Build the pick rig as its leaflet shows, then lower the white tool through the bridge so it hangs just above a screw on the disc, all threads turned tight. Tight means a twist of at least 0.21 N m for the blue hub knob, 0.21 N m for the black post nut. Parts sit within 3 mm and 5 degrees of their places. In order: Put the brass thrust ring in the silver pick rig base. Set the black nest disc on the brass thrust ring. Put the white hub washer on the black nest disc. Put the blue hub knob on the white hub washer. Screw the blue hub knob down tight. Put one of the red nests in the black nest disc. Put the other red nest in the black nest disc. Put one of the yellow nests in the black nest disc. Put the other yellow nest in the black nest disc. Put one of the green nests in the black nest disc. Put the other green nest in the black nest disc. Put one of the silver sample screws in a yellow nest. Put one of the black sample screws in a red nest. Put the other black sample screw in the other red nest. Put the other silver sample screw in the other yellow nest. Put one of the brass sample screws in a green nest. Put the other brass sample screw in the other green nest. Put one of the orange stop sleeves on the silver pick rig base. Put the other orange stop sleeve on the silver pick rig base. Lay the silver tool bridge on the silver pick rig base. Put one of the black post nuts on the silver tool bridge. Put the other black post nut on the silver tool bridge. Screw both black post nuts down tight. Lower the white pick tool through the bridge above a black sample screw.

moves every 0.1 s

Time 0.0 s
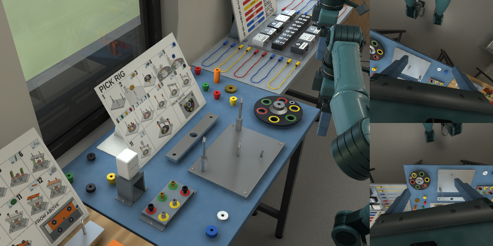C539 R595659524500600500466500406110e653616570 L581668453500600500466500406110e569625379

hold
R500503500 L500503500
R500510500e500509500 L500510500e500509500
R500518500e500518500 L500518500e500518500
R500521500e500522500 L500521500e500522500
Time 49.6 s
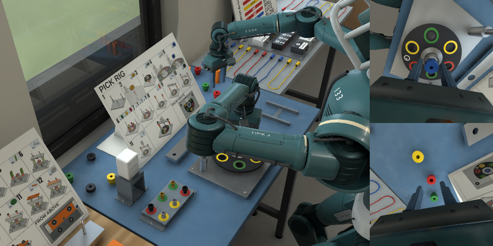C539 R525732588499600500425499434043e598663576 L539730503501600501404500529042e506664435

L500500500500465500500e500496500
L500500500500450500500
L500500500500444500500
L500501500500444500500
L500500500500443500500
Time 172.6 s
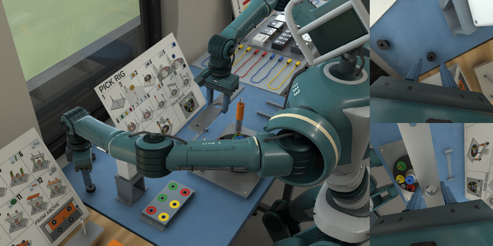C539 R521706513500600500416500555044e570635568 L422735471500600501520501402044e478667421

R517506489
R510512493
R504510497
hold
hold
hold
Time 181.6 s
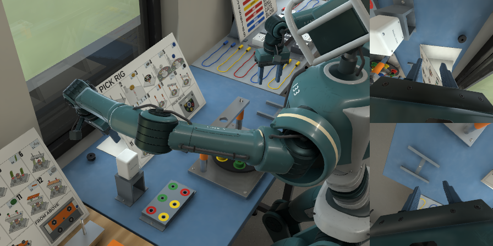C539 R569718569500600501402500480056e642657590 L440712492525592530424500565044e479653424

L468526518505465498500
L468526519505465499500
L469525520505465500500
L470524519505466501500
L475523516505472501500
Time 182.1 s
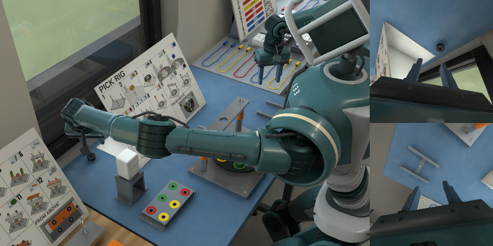C539 R569718569500600501402500480056e642657590 L423726502503588547400501505044e478662430

L483521510503481501500
L492515505502490501500
L497507503
hold
hold
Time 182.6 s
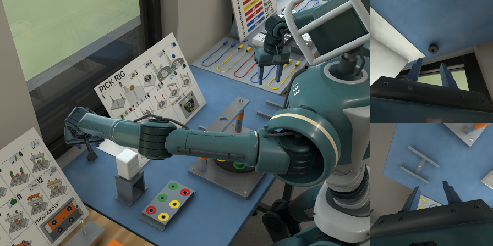C539 R569718569500600501402500480056e642657590 L417734506491586550402501480044e478666433

hold
L500507500
L500516500
L501523500
L501525500
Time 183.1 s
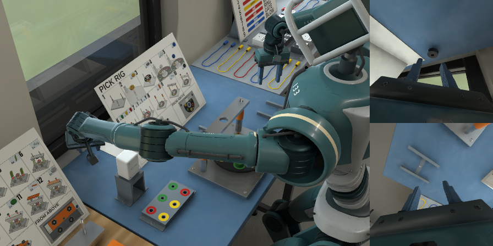C539 R569718569500600501402500480056e642657590 L417739507491586551402501481044e479670434

L500522500
L500516500
L500508500
hold
hold
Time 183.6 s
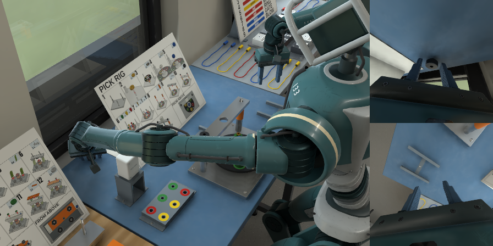C539 R570718569500600501402500480056e642657590 L417747507491586551402501481044e479675436

L500499500499500500471
hold
L500500500500500500500
hold
hold
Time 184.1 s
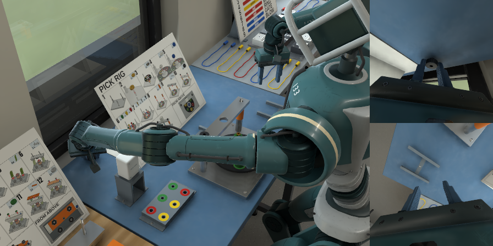C539 R570718569500600501402500480056e642657590 L417746507491586550402501480028e479674436

hold
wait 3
L501492498500501500500
L505482495500503500500
Re500501500 L514470488500508500500e496469473
L524465481500512500500
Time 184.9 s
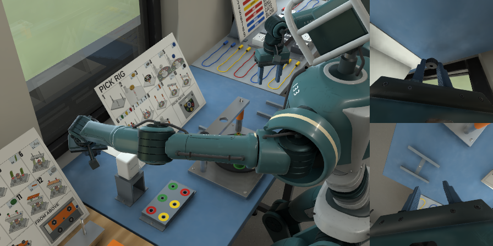C539 R569718569500600500402500480056e642658590 L421737503494586551401500488028e478667430

L530462479500515500500
L535463481500517499500
L540464484500518499500e506481461
L544467488500519499500e506487467
L547471493499520499500
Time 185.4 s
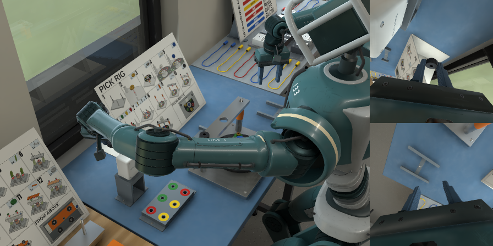C539 R570718569500600500402500480056e642658590 L441719493509586550402499520028e480654409

L549477498499521499500
L553484504500522500500
L555490508500524500500
L555492512500524499500
L555492515500524499500
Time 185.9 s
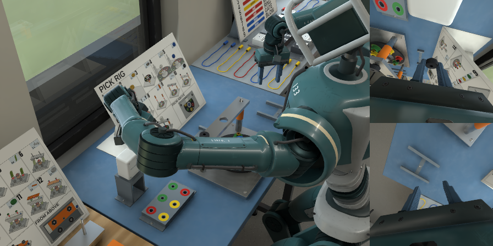C539 R570718569500600500402500480056e642658590 L469712496529586541418499558028e482649404

L553493518500523499500
L552493520500524500500
L550493522500524500500
L549493523500523500500e498493534
L549493525500523499500e500492539
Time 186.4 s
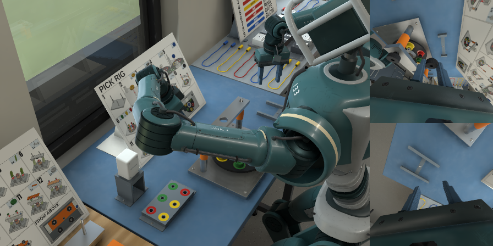C539 R569718569500600501402500480056e642658590 L497708507543587525451500587028e480646417

L547492526500523499500
L546492527500523500500
L546493527500523500500
L544493527500523500500
L544493529500523500500
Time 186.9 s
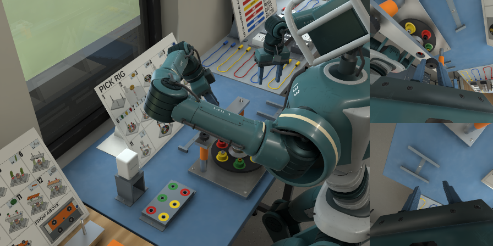C539 R569718569500600501402500480056e642658590 L522704520550587504492500600028e484644442

L543493530500523500500
L542494529500523500500
L538497527500520499500
L531501523501517500500
L520508515501511500500
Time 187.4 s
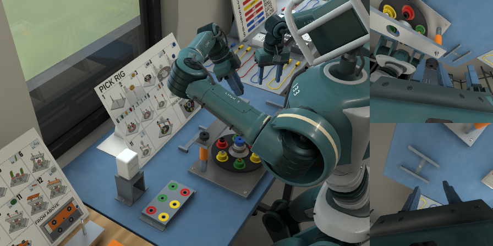C539 R570718569500600501402500480056e641658590 L542703534548587485529500596028e496647467

L511514508500506500500
L503511503
hold
hold
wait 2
L501503500
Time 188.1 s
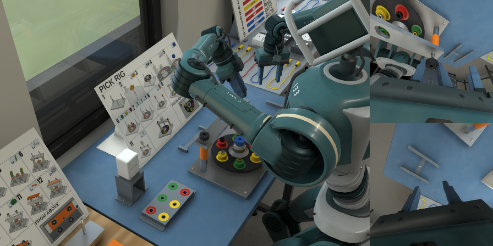C539 R570718569500600501402500480056e642658590 L544707535548586484532500595028e498649471

L501507500
L501509500
L500508500
L500507500
hold
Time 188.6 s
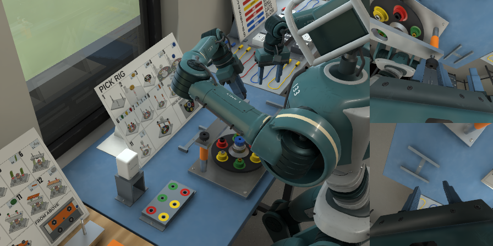C539 R570718569499600501402500480056e642658590 L544709535547587484532500595028e498651472

hold
hold
L501501499500501500513
hold
hold
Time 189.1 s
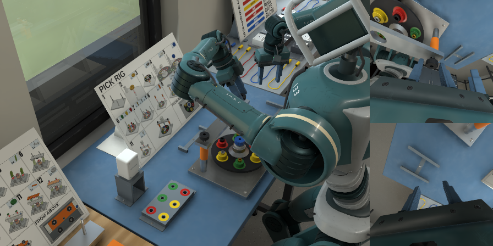C539 R570718569500600501402500480056e642658590 L544710535547587484533500595041e498651472

hold
R500500499 L500499500
R498498497 L500492501500499500500
R496496495500500500488 L498483500500499500503
R492493491 L494476494501500502500
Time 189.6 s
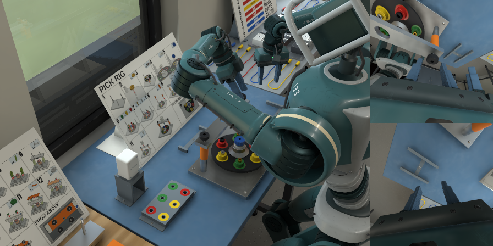C539 R568717567500600500402500480046e640657591 L543705535547587484532500595044e498650471

R488490486 L490474486501500504500
R485488482 L483481474502500507500
R483487479e473482501 L476491464503500510500
R481485478499500500500e472480500 L472497457504500512500
R481485477e470481498 L470499455504500513500
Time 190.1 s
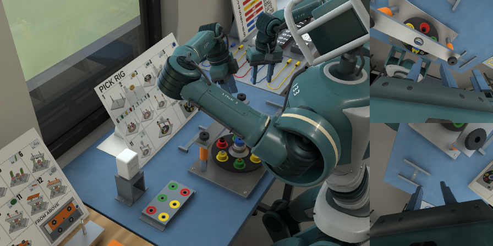C539 R559710557500600500402500480044e628649592 L532699518532594490532500595044e491638455

R481485477 L470499455504500513500
R482485478 L470499456503500513500e494482452
R482485478 L470499456503500513500
R481485477 L471499456504500513500
R482486478 L474501461503500511500
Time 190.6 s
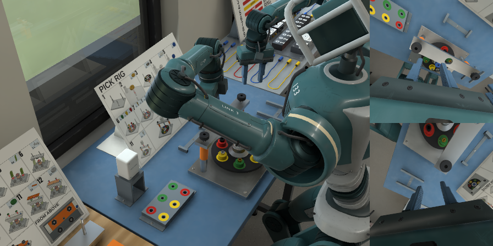C539 R549702545500600500402500480044e612641589 L515699495508600498531499595044e487630428

R483487480 L478505467502500510500
R485492482 L485510479501501507500
R487498484e480491491 L492514489
R489505487 L497510496500500501500
R491510490
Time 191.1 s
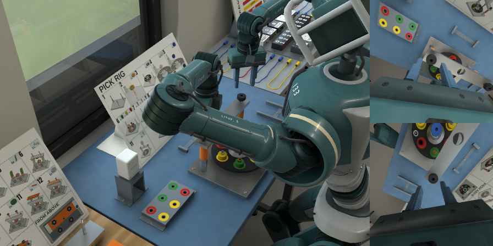C539 R542700536500600500402500480044e600636585 L509703487500600500532500595044e486632416

R495511494 L500500500
R498509498
R500505499
hold
R500500500
hold
R500501500 L500501500
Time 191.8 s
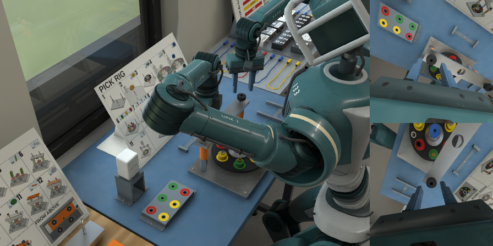C539 R541703535500600500402500480044e597637584 L509703487500600500532500595044e486632416

R500505500 L500505500
R500510500 L501510500
R500515500 L501515500
R500517500 L500517500
R500514500 L499514500e499502504
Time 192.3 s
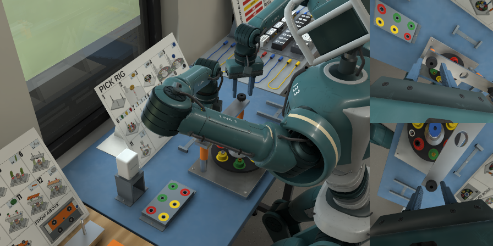C539 R541709535500600500402500480044e596639585 L509709487500600500532500595044e485634418

R500510500 L500510500
R500505500
hold
L500500500
R500500500500500500471 L500500500500500500471
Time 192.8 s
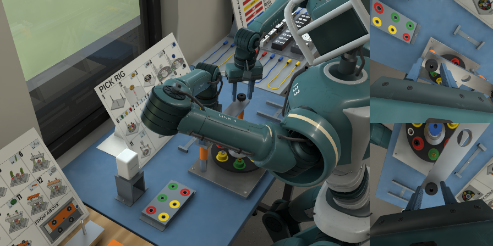C539 R541712535500600500402500480044e595641585 L509712487500600500532500595044e485634419

hold
hold
hold
hold
hold
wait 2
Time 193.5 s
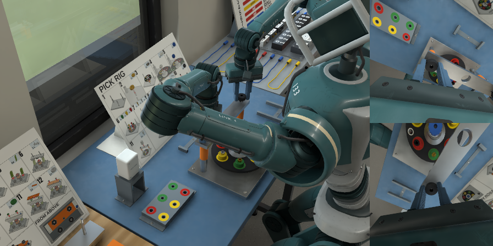C539 R541712535500600500402500480028e595641585 L509712487500600500532500595028e485634419

R500500500500520500500e500494498 L500500500500523500500
R500500500500539500500 L500500500500546500500
R500500500500547500500 L500500500500556500500
R500500500500547500500e500491496 L500500500500556500500
R500500500500547500500 L500500500500556500500
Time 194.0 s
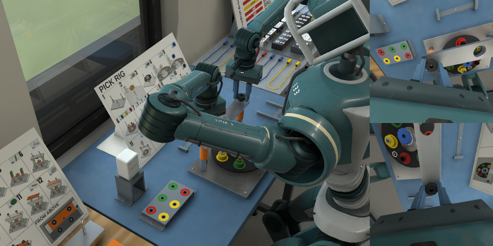C539 R541712535500600500413500549028e595637584 L509712487500600500592500539028e483638418

R500500500500548500500 L500500500500557500500
R500500500500548500500e500491495 L500500501500557500500e498507500
R500500500500548500500 L500500501500556500500
R500500500500548500500 L501500501500556500500
R500500500500547500500e500489494 L501500501500556500500
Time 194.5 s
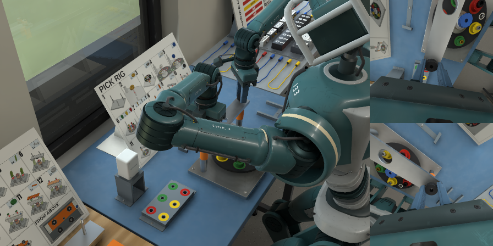C539 R541712535500600500474500597028e595633582 L509712487500600500586500449028e481643417

R500500500500547500500 L501500500500556500500
R500500500500548500500 L501500500500557500500e498506499
R500500500500548500500 L501500500500557500500
R500500500500548500500 L501500500500557500500
R500500500500548500500e500487491 L501500500500557500500e499505501
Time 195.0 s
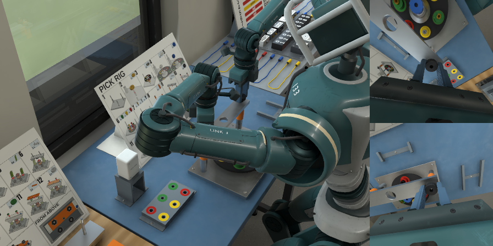C539 R541712535500600500565500576028e595627579 L509712487500600501488501401028e480647417

R500500500500547500500 L501500500500556500500
R500500500500547500500 L501500500500556500500
R500500500500547500500e499494496 L501500500500556500500e499505501
R500500499500548500500e499497498 L501500500500556500500
R500500499500548500500 L501500500500556500500
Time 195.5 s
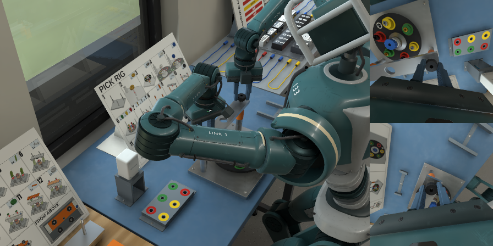C539 R541712535500600500600500499028e595622575 L509712487500600501409500459028e480650417

R500500499500547500500 L501500500500556500500
R500500499500544500500 L501500500500553500500
R500500499500528500500 L501500500500533500500e500501501
L501500500500512500500
hold
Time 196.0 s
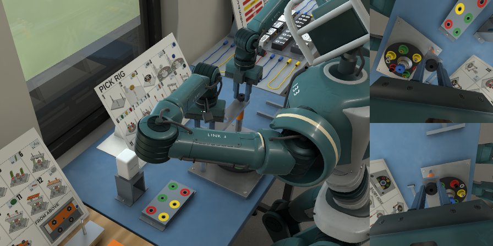C539 R541712535500600500586500450028e594619572 L509712487500600501402500519028e479652417

hold
R500500499500500500511 L501500500500500500511
hold
hold
hold
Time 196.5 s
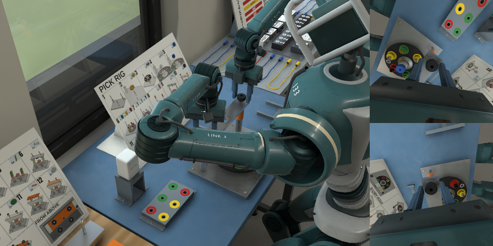C539 R541712535500600500586500449039e594619572 L510712487500600501402500519039e479652417

R500500501500496500500 L499500500500496500500
R500500501500477500500 L499500500500477500500
R500500500500457500500 L500500500500456500500
R500500500499447500500 L500500500500446500500e501493499
R500500500500445500500 L500500500500445500500
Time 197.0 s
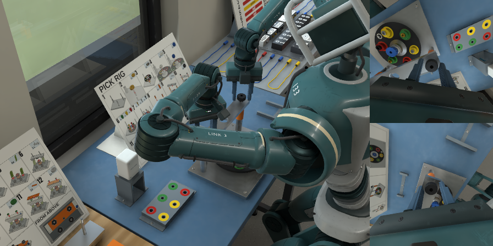C539 R541712535500600500600500499039e595623576 L509712487500600501406500466039e479651417

R500500500500445500500 L500500500500444500500
R500500500500445500500e500511507 L500500500500445500500e502494500
R500500500500445500500 L500500500500444500500
R500500500500445500500 L500500500500444500500
R500500500500446500500 L500500500500445500500e502491500
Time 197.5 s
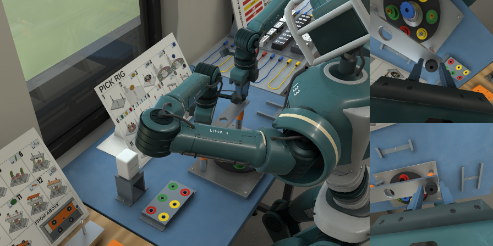C539 R541712535500600500544500590039e595630580 L509712487500600500490500401039e480648418

R499500500500445500500 L500500500500444500500
R500500500500445500500e500510505 L500500500501444500500
R500500500499445500500 L500500499501444500500
R500500500499445500500 L500500499500444500500e502492500
R500500500500445500500 L500500500500444500500
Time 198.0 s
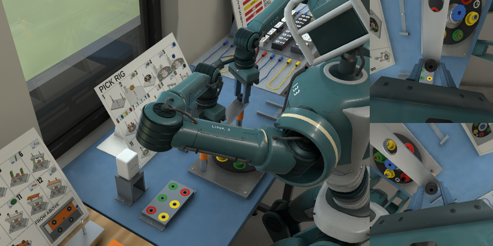C539 R541712535500600500447500585039e595636583 L509712487500600500581500441039e481644417

R500501500500445500500e499508503 L500500500500445500500
R500501500500446500500 L500500500500445500500e503491501
R500499500500446500500 L500500500500445500500
R500500500500446500500 L500499501500445500500
R500501500500446500500e501508503 L500500500500445500500e503491501
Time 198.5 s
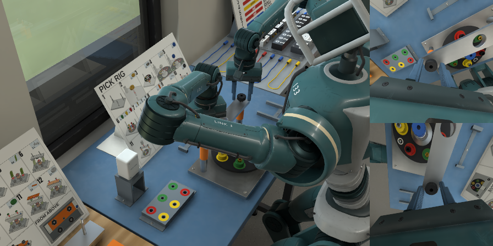C539 R541712535500600500400500500039e594641585 L509712487500600500592500538039e482640418

R500500500500445500500 L500500500500444500500
R500499500500445500500 L500500500500444500500
R500500500499445500500e500507502 L500500500500445500500e505489501
R500501500500446500500 L500500500500445500500
R500500500500445500500 L500500500500444500500
